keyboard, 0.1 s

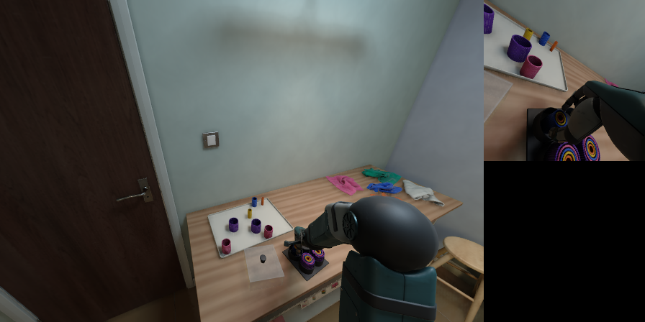R 254 681 494, 0 100 2, 19 -2 98, 27, tips 15 18 124, 15 76 125, 7 43 73. Base. Camera 1530, 0 44 90, 100 0 0

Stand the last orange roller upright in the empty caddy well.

> a4 r12 w12 q2 l1
